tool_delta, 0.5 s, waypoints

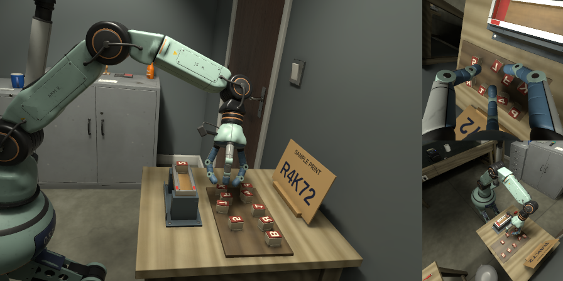R 81 365 689, -3 86 -51, 4 51 86, 46, tips 0 -32 147, 27 16 147, -27 16 147. Base. Camera 458, 4 35 94, 99 -12 0

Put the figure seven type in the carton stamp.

R499501559500499499501t500500500i500500500m500500500 B500500500
